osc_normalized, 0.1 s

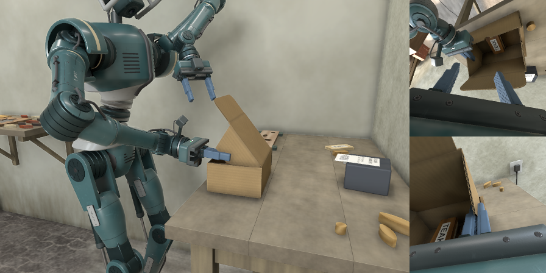R 493 -144 108, 99 5 -9, 5 -100 0, 2. L 369 -34 255, 46 -34 -82, 60 80 1, 67. Base. Camera 747 -858 346, -40 89 -23, 91 41 -1

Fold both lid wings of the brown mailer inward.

[0.000, 0.000, 0.000, 0.000, 0.000, 0.000, 1.00, 0.024, -0.021, 0.084, 0.051, 0.057, -0.090, -0.21, 0.000, 0.000, 0.000]
